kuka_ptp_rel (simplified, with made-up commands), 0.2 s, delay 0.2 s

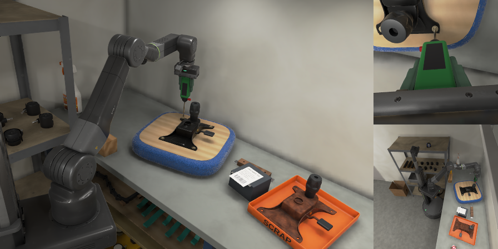R joints -37 51 36 1 83 -6, 662 372 1174, 13 11 -99, -67 74 0, 42. Torso joints 533. Base. Camera -21 -822 1711, 45 76 -47, 88 -46 9

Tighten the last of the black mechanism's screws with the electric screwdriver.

PTP_REL {A1 0.01, A2 0.02, A3 0.62, A4 0.00, A5 -0.63, A6 -0.02}
GRIP(31.7)
